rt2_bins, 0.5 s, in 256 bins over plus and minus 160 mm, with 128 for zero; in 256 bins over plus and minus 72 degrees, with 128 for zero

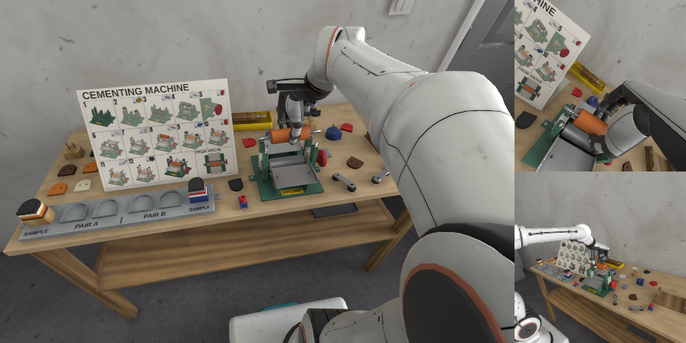R 557 -43 174, 1 1 -100, 100 2 1, 34, tips 21 37 176, 34 92 178, 9 93 178, -14 61 80, -31 60 72. Base. Head -10 46. Camera 20 143 588, 69 -12 -72, -17 -99 0

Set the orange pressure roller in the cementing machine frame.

0 128 127 107 129 128 127 219 128 128 128 128 128 128 128 128 128 128 128 128 128 128 128 128 128 128 128 128
